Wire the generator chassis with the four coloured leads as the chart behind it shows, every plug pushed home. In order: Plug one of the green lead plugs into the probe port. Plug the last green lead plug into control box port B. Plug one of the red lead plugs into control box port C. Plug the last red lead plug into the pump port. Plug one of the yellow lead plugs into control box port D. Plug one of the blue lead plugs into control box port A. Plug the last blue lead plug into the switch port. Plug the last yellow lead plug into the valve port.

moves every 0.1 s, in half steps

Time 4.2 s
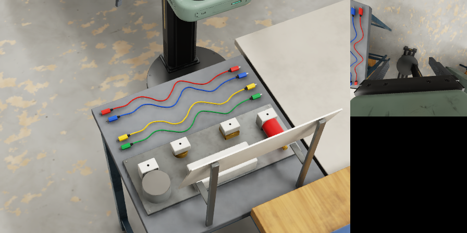C556 R448836594486599500430490571110e495762674

hold
hold
R505498496497502499500
R512494487493506498500
R518490480490512497500
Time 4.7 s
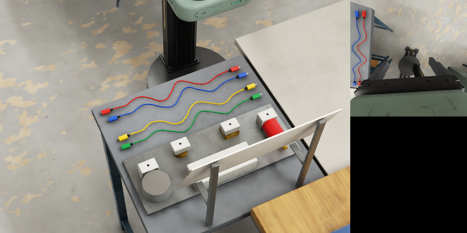C556 R449835592487599497432494573110e495761674

R528486472485516495500e518494497
R535482464483520494500e525492497
R543478457480524493500e526492496
R548476449477528490500e528492495
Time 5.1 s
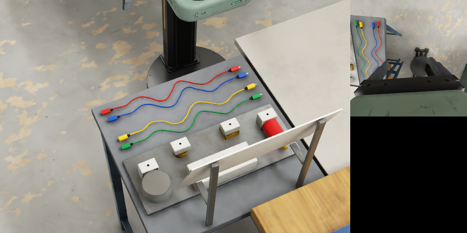C556 R458831583491598485446508584110e500760674

R556474441475532486500e530492495
R564472434471534481500e533492491
R571470429470538478500e537492490
R576472425473542474500e537492485
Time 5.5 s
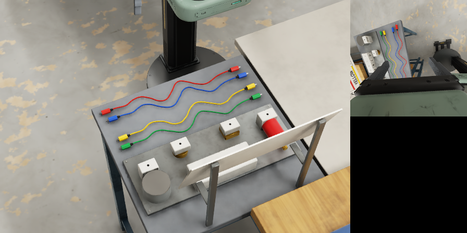C556 R473824568498594466474533591110e508758671

R580474419472546468500e537492479
R583476416472548462500e537492475
R585480415475550458500e536494471
R583484411476554451500e534496465
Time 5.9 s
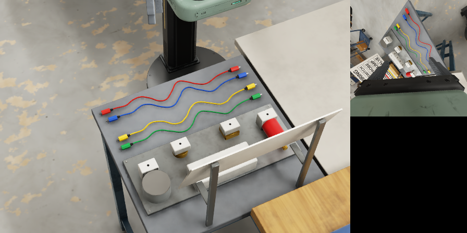C556 R491819549508584447522551583110e516756665

R581490410479556446500e530498462
R577496412483558440500e524500458
R571502414486562432500e518502454
R560508418488564427500
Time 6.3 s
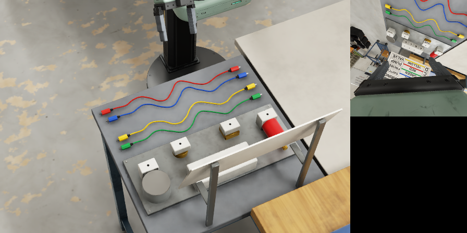C556 R508819529516571431577534554110e522756656

R549514423491564424500
R541520425496566420500e499506449
R529528433500568418500e487508451
R517534433503580404500e479510448
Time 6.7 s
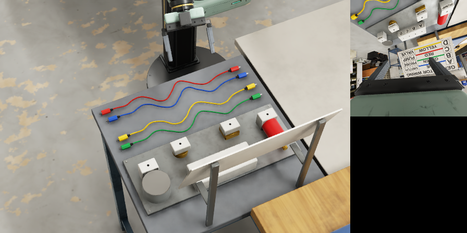C556 R515824514518559421598479506110e522757645

R509542441506578405500e475512452
R500540457505572410500e470512458
R492542469508570411500e466514464
R488544475512570411500e463514467
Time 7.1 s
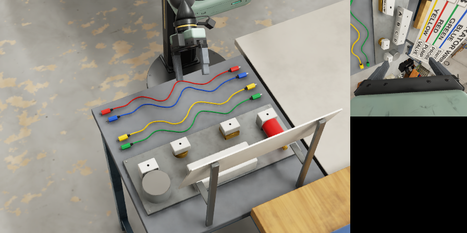C556 R515834505511554417550425457110e516760635

R487542484514568415500e459514473
R488542492513566418500e457514478
R487540501514564421500e457514485
R490538508517562422500e457512489
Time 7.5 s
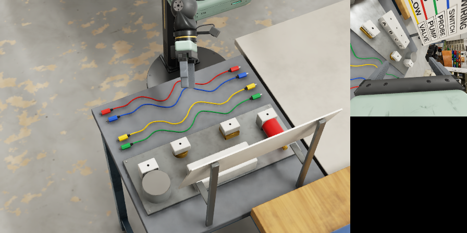C556 R512843504504559419472423442110e507764630

R494532511516558427500e457512494
R499528513515552434500e458512497
R502524516515548440500e461512500
R504518520515544447500e465510503
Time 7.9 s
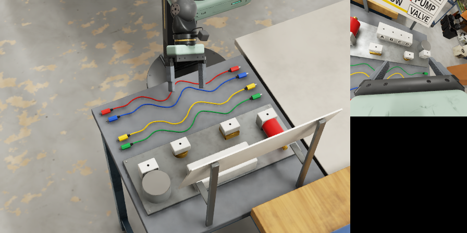C556 R512849507504567425420458457110e498766629

R506514519515538451500
R507510517513534456500
R508506516511528463500
R510502513510522472500e474508506
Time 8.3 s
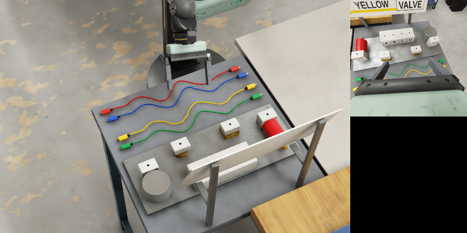C556 R514851511508572431403489477110e492768630

R504502511508516477500
R503502507505512485500
R504500505503506492500
hold
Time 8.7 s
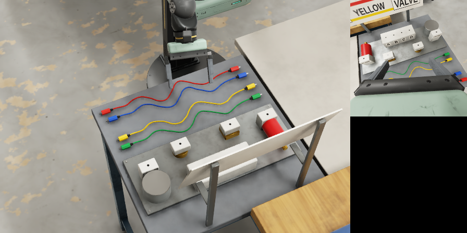C556 R515851513511573433401500484110e489769631

hold
R500500500500500500500
hold
R497500499500500500460
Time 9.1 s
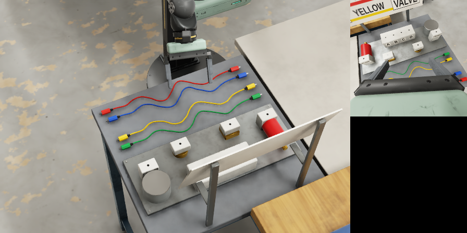C556 R514851512511573433401500484109e489769631

R491502495500498500460
R481504490501496504460
R471508486506492510460
R464512480509484518471
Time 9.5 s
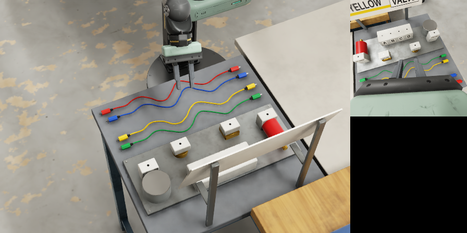C556 R510852510510576436402495479026e484772629

R456518476514474525500
R454520475519468531500
R451520474521466537500
R451522474520464539500
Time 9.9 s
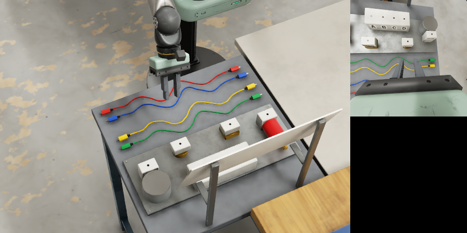C556 R499857504504586449415476454026e474782620

R449526475520462539500
R448526473522462539500
R448526471522464539500
R450528472520464539500
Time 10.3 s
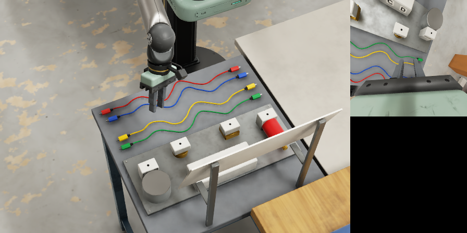C556 R487863498490592463441464427026e474792608

R451530474520462539500
R451530474522462539500
R454528475522464539500
R456528476521464541500
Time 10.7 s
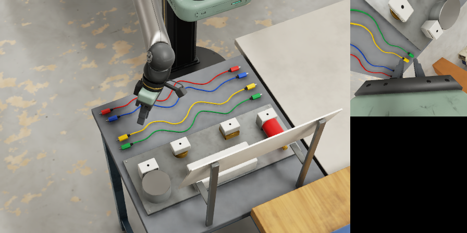C556 R477869493471592473476466409026e477800598

R458528476521462541500
R461530477520462539500
R465528482520464539500
R470526484520464539500
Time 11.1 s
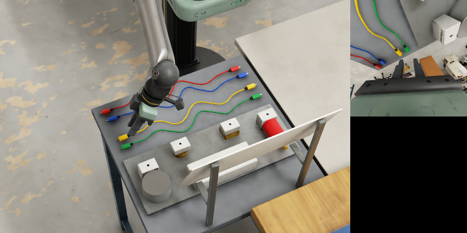C556 R468876488451584476513480403026e482806590

R476524484519464538500
R480524487518466534500
R486520491515474526500
R491518495509484518500
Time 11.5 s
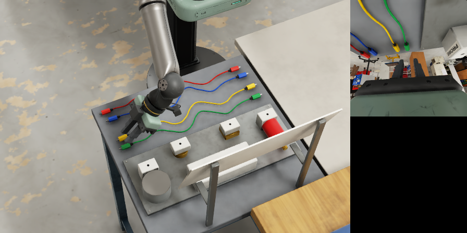C556 R464881485439575474537498407026e486809586

R495514498504492509500
R497508499
hold
R500502500500500500500
hold
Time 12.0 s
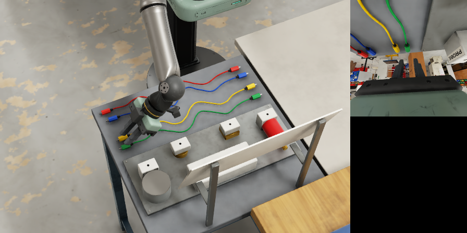C556 R464882485437573473539499408026e486810586

hold
hold
R501518497502498499500
R501538497
R501544497501498502500
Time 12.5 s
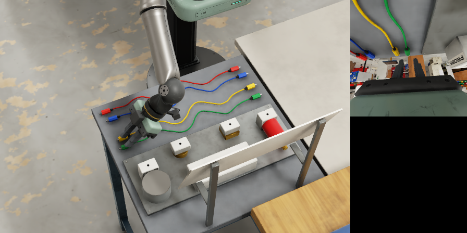C556 R464887485438574473540500408026e486812585

R501538497
R501532497
R500524500
R498512501
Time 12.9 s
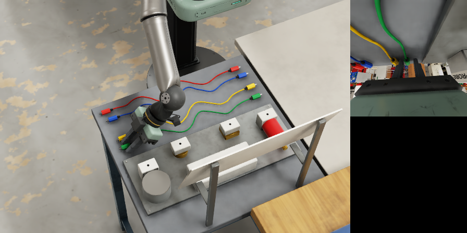C556 R464894484437573473541500409026e486816583

R498506501
hold
R500506500502500499474
hold
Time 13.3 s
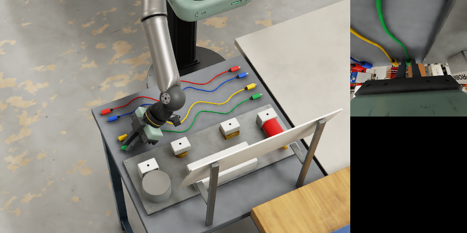C556 R464894484437573473541500409014e486816583

hold
hold
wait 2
R500494500
R500484500
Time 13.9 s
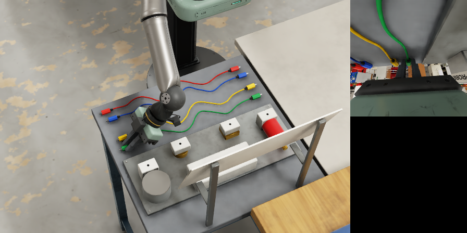C556 R464893484438573473541501409014e486816583

R502470499497502497500
R502466499495506493500
R499464498492512486500
R499462498487520479500
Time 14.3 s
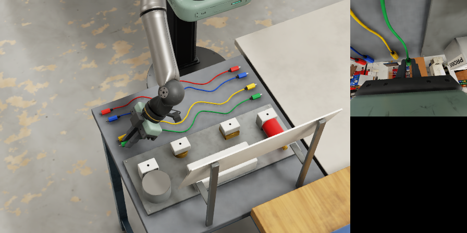C556 R464886484441576473536495407014e486813585

R501462497483528472500
R500464496478534466500
R499464496476536462500
R500464496476538460500
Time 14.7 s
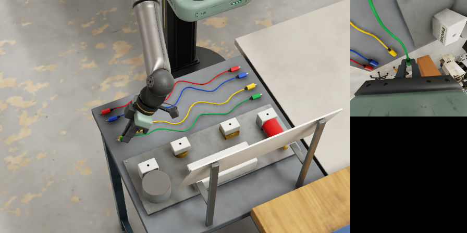C556 R464878484454585473508474404014e482811587

R501464491476538460500
R500468489476538460500
R500470489476538460500
R501472487475538463500
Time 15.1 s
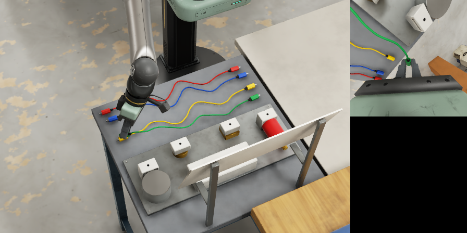C556 R465871481473591468470460413014e478810591

R506476483475538463500e475506514
R509480479476538460500
R512484476476538460500
R517486472474536461500
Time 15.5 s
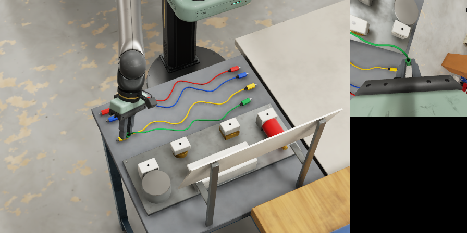C556 R466866477489589456434460436014e473811593

R525490466474536461500
R529494465476538460500
R535498463476538462500
R536500460475538463500
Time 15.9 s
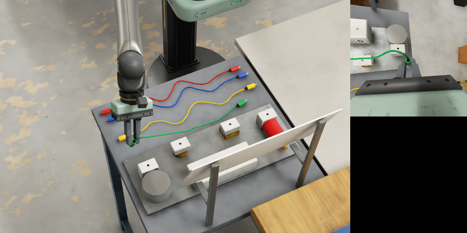C556 R473864469499581442410475465014e471813594

R540504459476536462500
R538506461478534466500
R532508468483526474500
R524506473489516483500
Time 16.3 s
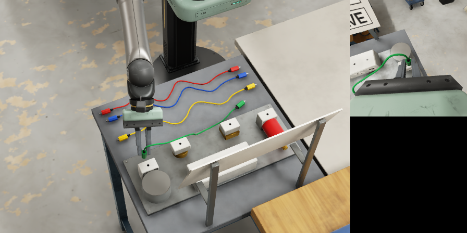C556 R481865461503571429400495492014e474813592

R512506482494508490500
R505504491497504497500
R503500497
hold
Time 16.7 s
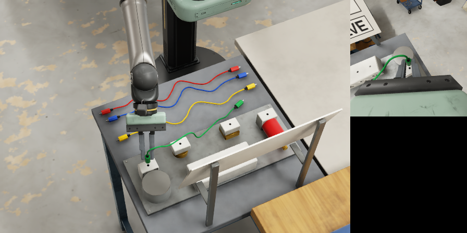C556 R483866458503568427400499496014e475814590

hold
R498500501
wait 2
R500502500
R499506503
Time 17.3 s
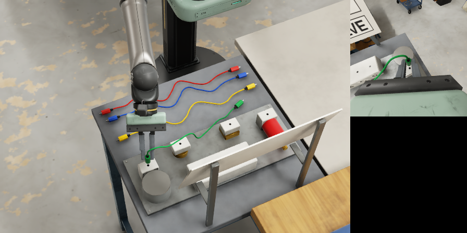C556 R483867458502568427400499496014e475814590

R498510505499500498500
R498510505
R500510504
R500510504
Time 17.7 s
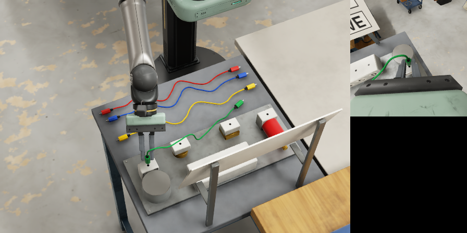C556 R483869459503568427400500496014e474814591

R499508503
R500508500
R500510500
R501512502
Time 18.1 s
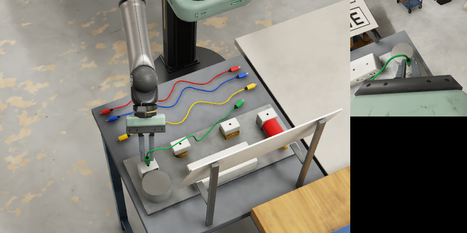C556 R482871459503568427400500496014e474814591

R500512500
R500512500
R500512500
R500512500
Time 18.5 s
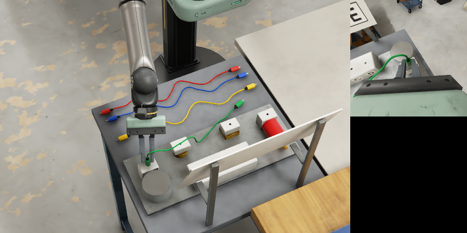C556 R483873460503568427400500496014e474815591

R500514500
R500516500
R499518498
R499522498
